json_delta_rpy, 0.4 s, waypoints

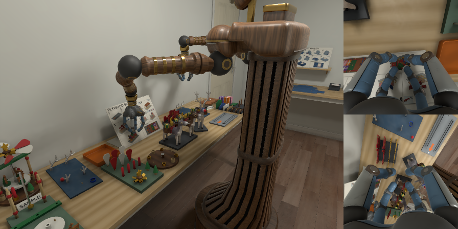R 546 -134 396, -1 -9 -100, -92 39 -2, 44, tips 0 -32 179, 32 0 179, 0 32 179, -32 0 179. L 628 374 112, -1 0 -100, -65 76 0, 34, tips 0 27 178, 27 0 179, 0 -26 178, -26 0 179. Base. Camera -379 1232 711, 58 -73 -35, -79 -61 -2

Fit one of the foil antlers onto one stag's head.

{"right": {"position": {"x": 65.9, "y": -75.1, "z": -0.3}, "rotation": {"roll": 1.6, "pitch": -2.4, "yaw": -31.3}, "thumb": {"thumb_x": 0.0, "thumb_y": -0.1, "thumb_z": 0.0}, "index": {"index_x": 0.1, "index_y": 0.1, "index_z": 0.0}, "middle": {"middle_x": 0.0, "middle_y": 0.1, "middle_z": 0.0}, "ring": {"ring_x": -0.1, "ring_y": 0.0, "ring_z": -0.1}}, "left": {"position": {"x": 0.0, "y": -0.4, "z": 0.4}, "rotation": {"roll": 0.1, "pitch": 0.0, "yaw": 0.0}, "thumb": {"thumb_x": 0.0, "thumb_y": 0.1, "thumb_z": 0.0}, "index": {"index_x": 0.3, "index_y": 0.0, "index_z": -0.3}, "middle": {"middle_x": 0.0, "middle_y": -0.4, "middle_z": 0.2}, "ring": {"ring_x": -0.3, "ring_y": 0.0, "ring_z": 0.1}}, "base": {"forward": 0.0, "left": 0.1, "turn_left": 0.0}}
